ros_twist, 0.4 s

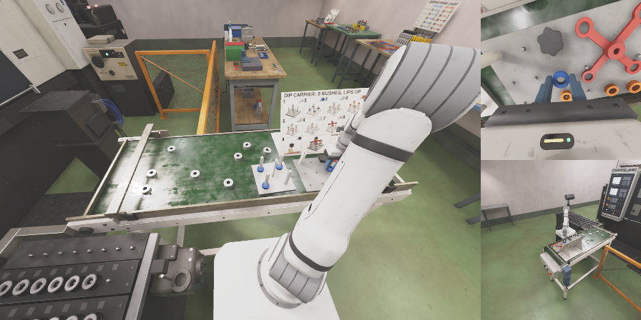R 413 -305 44, 0 0 -100, -13 -99 0, 30. Base. Head -6 48. Camera 2 142 597, 66 -7 -74, -10 -100 0

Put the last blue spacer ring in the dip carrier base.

twist: {linear: {x: 0.000, y: 0.000, z: 0.071}, angular: {x: 0.00, y: 0.00, z: 0.00}}
gripper: {position: 0.000}
cmd_vel: {linear: {x: 0.000, y: 0.000}, angular: {z: 0.000}}
head: {pan: 0.00, tilt: 0.00}
